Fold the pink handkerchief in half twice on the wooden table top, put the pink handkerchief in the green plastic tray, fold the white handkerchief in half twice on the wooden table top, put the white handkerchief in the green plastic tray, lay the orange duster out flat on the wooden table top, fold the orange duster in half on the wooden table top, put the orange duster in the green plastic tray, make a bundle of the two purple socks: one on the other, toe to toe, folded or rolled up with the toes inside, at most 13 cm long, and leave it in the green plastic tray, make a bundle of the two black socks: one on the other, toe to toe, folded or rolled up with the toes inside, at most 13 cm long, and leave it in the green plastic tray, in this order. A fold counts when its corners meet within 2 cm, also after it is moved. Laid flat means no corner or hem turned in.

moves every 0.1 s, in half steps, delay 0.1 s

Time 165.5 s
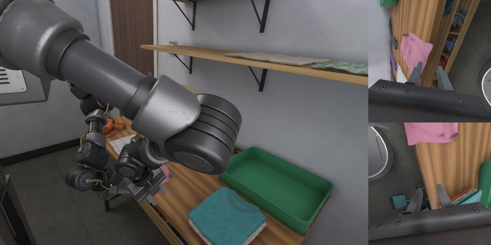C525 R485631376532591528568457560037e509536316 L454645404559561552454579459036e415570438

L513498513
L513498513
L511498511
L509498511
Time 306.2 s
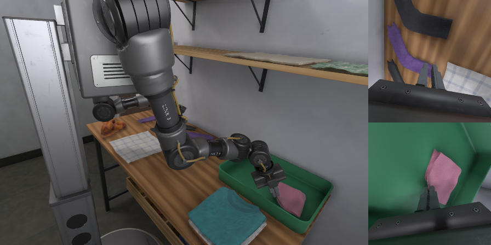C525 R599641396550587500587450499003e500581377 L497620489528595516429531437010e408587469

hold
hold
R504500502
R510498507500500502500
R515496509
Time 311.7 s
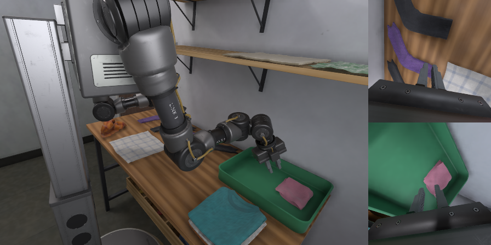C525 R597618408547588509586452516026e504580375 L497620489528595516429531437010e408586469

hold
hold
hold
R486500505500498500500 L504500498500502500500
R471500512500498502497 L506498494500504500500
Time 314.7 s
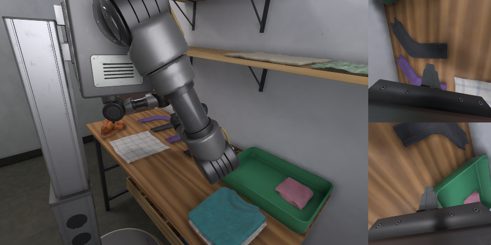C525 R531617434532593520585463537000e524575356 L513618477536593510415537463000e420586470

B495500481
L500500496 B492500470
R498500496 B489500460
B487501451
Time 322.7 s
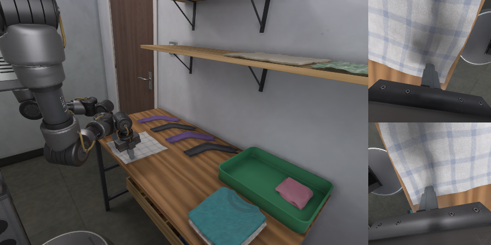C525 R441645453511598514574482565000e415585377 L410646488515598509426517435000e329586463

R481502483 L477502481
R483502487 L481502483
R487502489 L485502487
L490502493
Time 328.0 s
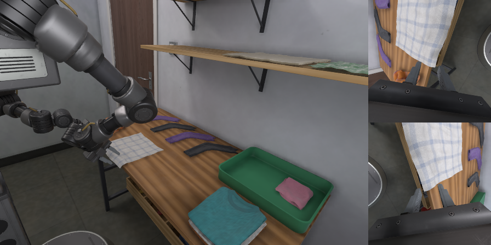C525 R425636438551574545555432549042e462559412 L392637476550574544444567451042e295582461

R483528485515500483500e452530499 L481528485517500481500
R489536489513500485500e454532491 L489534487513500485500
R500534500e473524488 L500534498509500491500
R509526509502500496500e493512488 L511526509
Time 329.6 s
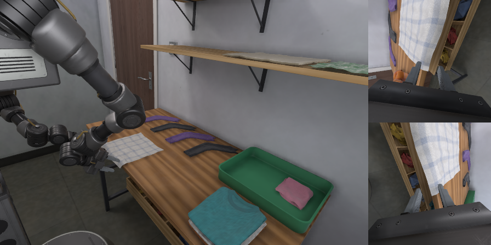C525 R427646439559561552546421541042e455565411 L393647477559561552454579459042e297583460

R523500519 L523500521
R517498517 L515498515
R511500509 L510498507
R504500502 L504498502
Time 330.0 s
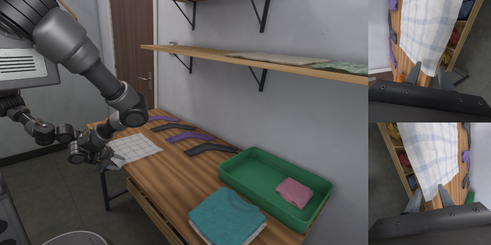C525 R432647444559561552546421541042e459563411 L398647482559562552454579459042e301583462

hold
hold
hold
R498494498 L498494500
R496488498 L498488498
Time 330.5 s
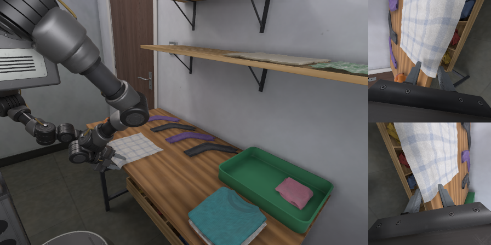C525 R432647444559561552546421541042e459563411 L398647482559562552454579459042e301583462

R496486498 L496486498
R496486498 L496486496
hold
R500496500 L500496498
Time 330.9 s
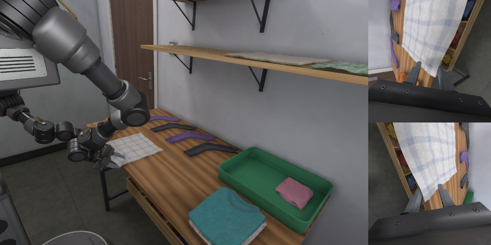C525 R431644443559562552546421541042e460562410 L398644481559562552454579459042e300583462

hold
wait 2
R498500498500500500489 L498500498500500500489
R496502498500500500479 L498502498500500500479
R496504496 L496504498
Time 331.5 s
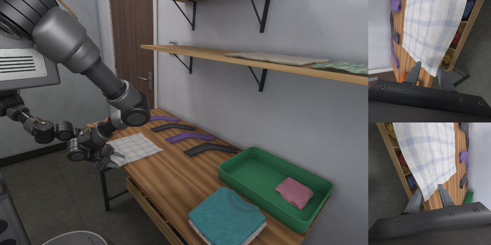C525 R431644443559561552546421541042e460562410 L398644481559562552454579459042e300583462

R496504496500500500469 L496504498500500500468
R496502496 L496504496
R496502498500500500486 L496504496500500500460
R496504498 L496504496
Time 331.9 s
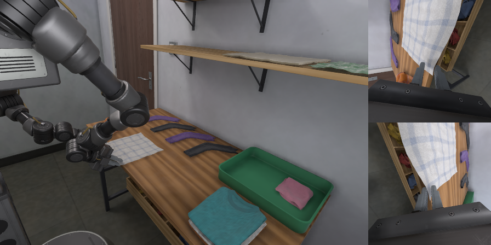C525 R431644443559561552546421541004e459563410 L397645481559562552454579459018e299583462

R496504498 L496502498
hold
hold
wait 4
R502492500500500502500 L502494500498500502500
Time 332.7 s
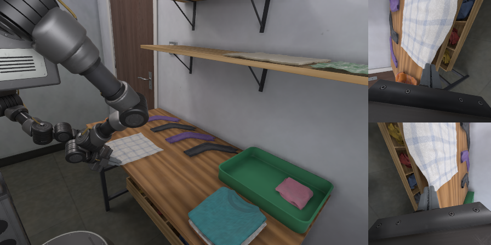C525 R430645442559562552546421541002e458563410 L397645480559562552454579459002e299583461

R504484502498500504500 L502486502
R506478504496500506500 L504480504496500504500
R506480504 L506478504496500504500
R506480504496500504500 L508478505496500506500
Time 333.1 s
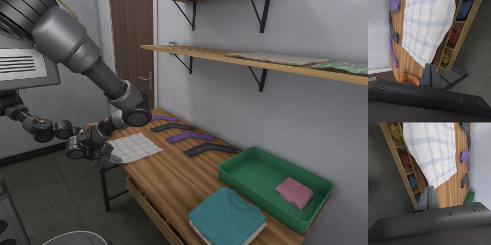C525 R431642443557564551548423543002e461562409 L397642481558564551452577458002e299583462

R508478506496500506500 L508478506496500506500
R511476511495500508500 L511476511494500506500
R513474511494500508500 L513474513494500508500
R515474513492500507500 L517474515493500510500
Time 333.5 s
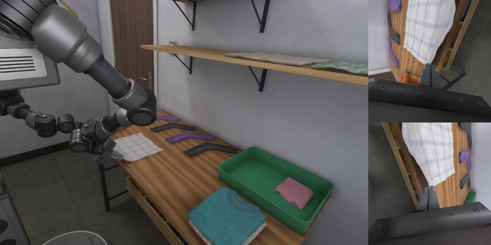C525 R432637444555568549551427545002e467560407 L399638482555568549449573455002e299583464

R519474515491500509500 L519474515491500509500
R521476519491500511500 L523474517489500511500
R523476521491500511500 L527474522489500511500
R527478524489500513500 L529478524489500513500
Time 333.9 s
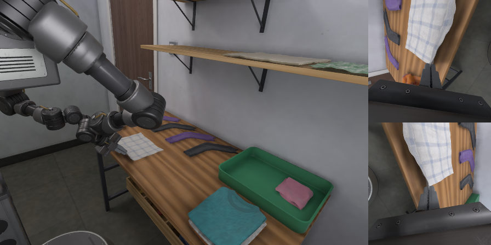C525 R436632448550575544556434550002e474559399 L403632486550575544444567451002e304583467

R530478528489500515500 L532478526487500515500
R532480530487500515500 L534480528485500517500
R534482530487498515500 L536484528485500517500
R536488532487500515500 L536490532485500517500
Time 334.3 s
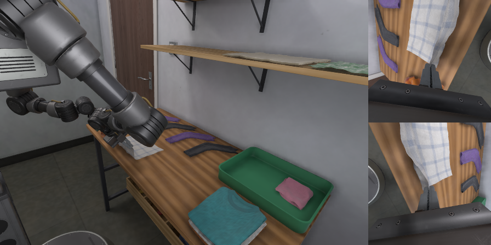C525 R442628453542583537562444555002e475565383 L410628491542583537438556445002e312584471

R538494534487500517500 L538494534485500517500
R538500532485500517500 L536500532485500517500
R540504531485500517500 L538504532485500517500
R536508530485500515500 L536506530485500517500
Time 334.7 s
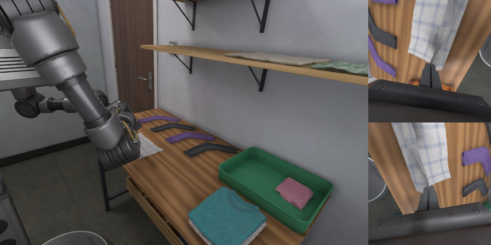C525 R451627460531591528568458560002e456578370 L417628498531591528432542440002e324585467

R532510530487500515500 L536508530487500515500
R528514530487500515500 L532514528487500515500
R524518526487500513500 L528518526487500513500
R525518524489500511500 L527518522489500513500
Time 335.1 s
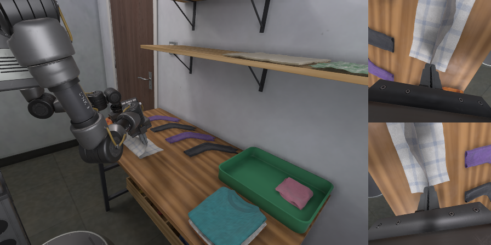C525 R458630466520596518572473564002e439582381 L425630504520596517428526436002e343583464

R523520521489500511500 L525520520491500511500
R521518519491502511500 L523518517491500511500
R517518517491500509500 L521518517491500509500
R517516517494500508500 L519514517494500508500
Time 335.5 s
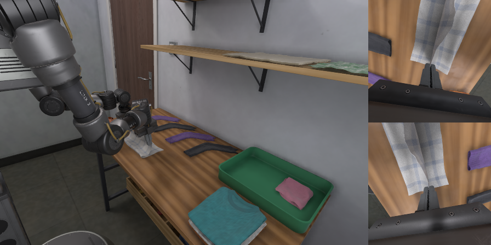C525 R462633470513598512574482565002e438581388 L429634508513598512426518435002e352581466

R515514515494500508500 L515514515494500508500
R515512513494500508500 L513514511494500508500
R513512511494500506500 L513512511494500506500
R513512511494500506500 L513512511496500506500
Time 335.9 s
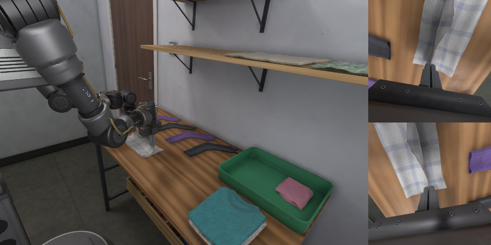C525 R465636473508599507574489566002e440578395 L432637510508599507425510434002e360577469

R511512509496500506500 L511512509496500506500
L508506506
L502502502
hold
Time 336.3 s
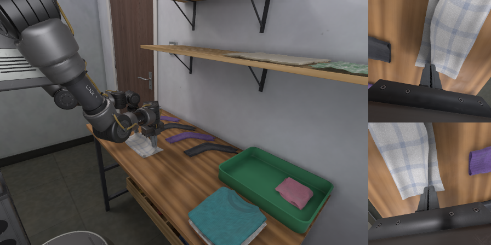C525 R467639474505600505574493566002e442576400 L434639512505600504425507434002e365574471

hold
R500500500
hold
R502500502 L502500500
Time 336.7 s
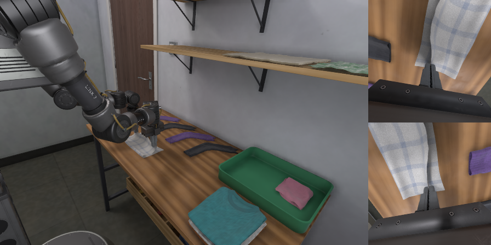C525 R467638474505600505574493566002e442576400 L434639512505600505425507434002e365574471

R504500502498500502500 L504500502
R506502504 L508502505498500502500
R508504506498500504500 L510504507496500504500
R508506506498502504500 L509506509
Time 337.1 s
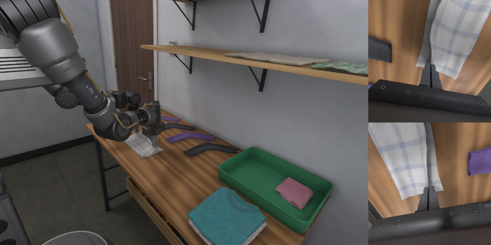C525 R468639475504600504574494567002e443575401 L435639513505600504425506434002e366574471

R509506509496502504500 L511506509498500504500
R509508509496500504500 L509508509498500504500
R508508506 L510508507496500504500
R508508505498500504500 L506510504496500504500
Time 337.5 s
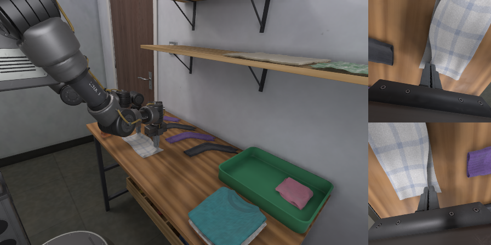C525 R470640477502600502575498566002e445572405 L437641514502600502425502434002e371570474

R504510502 L506508502
R504506504498500502500 L502506502
hold
hold
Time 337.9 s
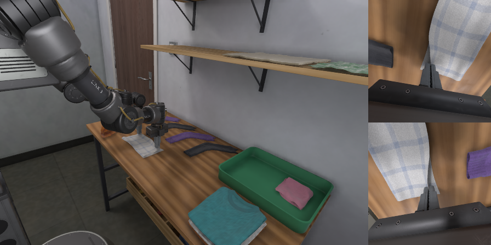C525 R471642477500600500575500566002e447570407 L438642515500600500425500434002e374568475

L500500500500500502500
hold
hold
hold
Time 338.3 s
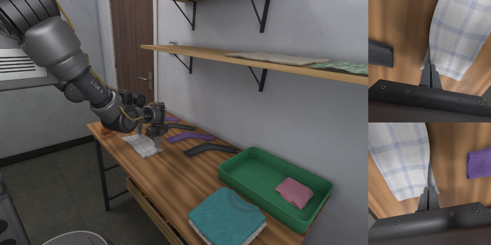C525 R471642477500600500575500566002e447570407 L438642515500600500425500434002e374567476

hold
R502498500502500498510 L500498502502500498510
R504498502504500496512 L504498504504500494512
R506498504504500494500 L506496504504500494500
R504498504504500494500 L506496504504500494500
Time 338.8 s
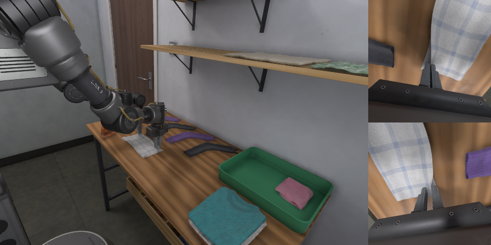C525 R471642477501600502575498566014e447571406 L438642516501600502425502434003e374568475

hold
hold
hold
hold
hold
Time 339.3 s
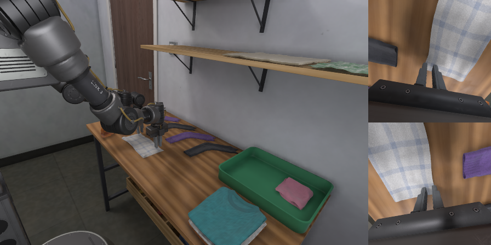C525 R471641478504600503575495566014e447571405 L439642516504600503425505434014e373569475

R506496504504500494508 L504498502504500494508
R509492509509500491513 L508494506509500491513
R512488507511500489500 L507488508511500489500
R508482505511500487500 L508480506511500487505
R504474504513500487500 L506474504511500487500
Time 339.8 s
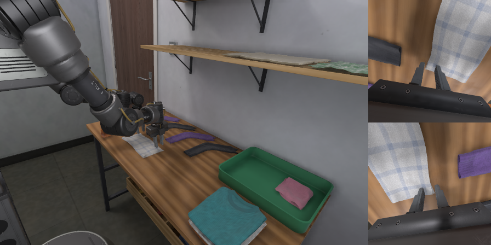C525 R473640479509599508574488566027e448572403 L440641517509599508426512434027e370571474

R502470502513500487500 L504470502513500487500
R498470500509500491500 L500470498509500491500
R492474497 L497472492504500494497
R486476497 L493476486
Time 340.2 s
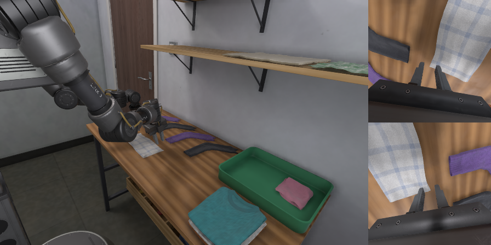C525 R473635480517597516573477564027e448575397 L441635518517597515427523436028e364575471

R482480495500500500497 L489482479
R477484490 L488486475
R477488490 L488488475
R477492490 L490490475
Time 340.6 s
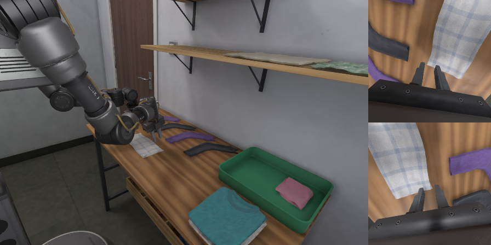C525 R470630479518597516573476564027e445577395 L439631514518597516427524436025e361577470

R480496493 L489496477
R488498495 L495498488
L496500496
hold
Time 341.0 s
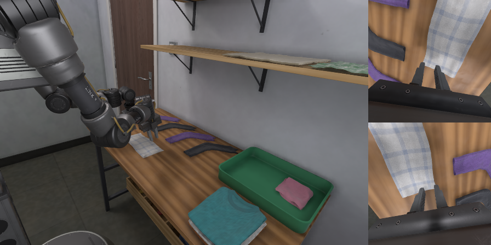C525 R466629477518597516573476564024e443578393 L437630510518597516427524436025e357578468

hold
hold
R488500497500506502497 L504500498498506502496
R476500492500512504495 L508500497496512504493
R469502490497516508500 L510502497496516506500
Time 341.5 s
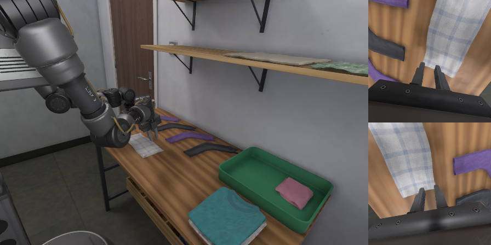C525 R465629477517597516574477563021e441578393 L438630509518597515426523437025e359578468

R467504488497520510495 L510504497495520508489
R463508488497524512500 L512506495493524510500
R459512485495526512495 L512510493491526509495
R461516485495530514500 L512516495491530511500
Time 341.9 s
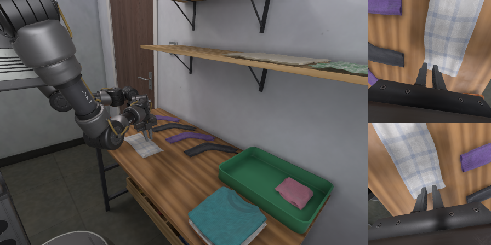C525 R458630474512599512584483551008e435580393 L440631509514599508416516448009e364575469

R465520486495532514500 L512520495489534513500
R471526488497534516500 L510522497489534513500
R478526493497532516493 L508526497489532511492
R486528497497526514500 L504530498491528509500
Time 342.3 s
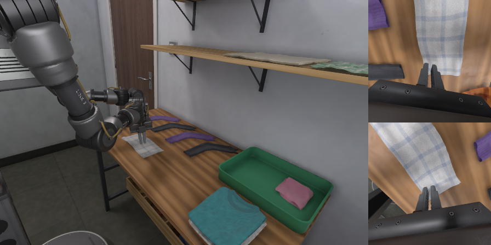C525 R452634472505600507594492534007e431581393 L442634508507600500406506465009e370571471

R492532497497520510500 L502530500494522508500
R498536498 L500534500
R500536500 L500536500
R500532500 L498534498
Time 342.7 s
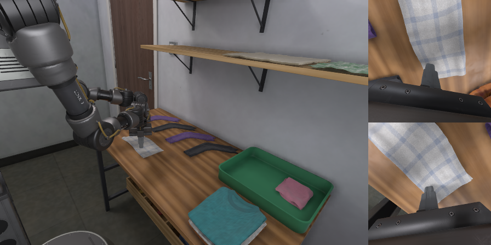C525 R450640471499600505598500520000e429580394 L443641508501600494402500480000e376567475

R500526500500500500500 L500526500
R500516500 L500514500
hold
hold
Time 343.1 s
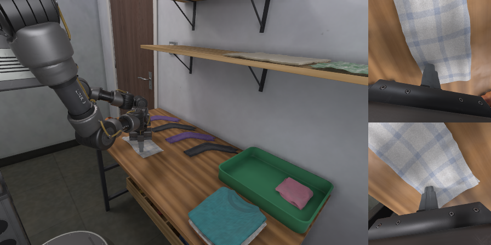C525 R450646471499600505598500520000e430580395 L443646507501600495402500480000e377565476

hold
hold
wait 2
L500504500e497498510
Le495498514
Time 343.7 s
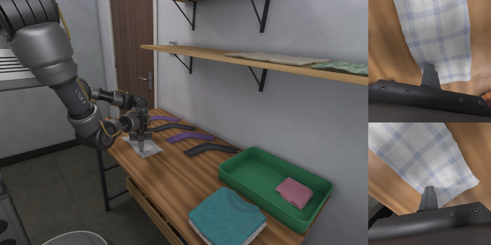C525 R450646471499600505598500520000e430580395 L443646507501600495402500480000e377565476

R502502498500496500500 L494504498500496500500
R502502498500490500500 L490504495500492500500
R504502498500488500500 L486504493500488500500
R506502496500488500500 L484504493500486502500
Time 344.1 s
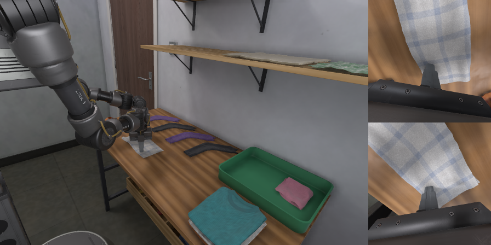C525 R450646471499600505597500524000e430580395 L442646507502600495403501476000e375567477

R506502496500486500500 L482504493498486502500
R506502496500484500500 L483504491498484502500
R506502498500484500500 L483504491500484500500
R506502498500484500500 L483504489500482500500
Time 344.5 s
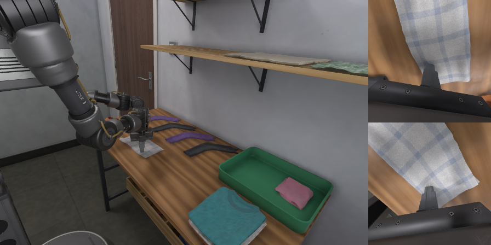C525 R451646471498600505594500534000e431580395 L439646506502600495406500467000e372569475

R506502498500482500500 L481504489500482500500
R506502498500480500500 L479504487500480502500
R506502498500478500500 L479504485500478502500
R506502498500476500500 L477504484498476502500
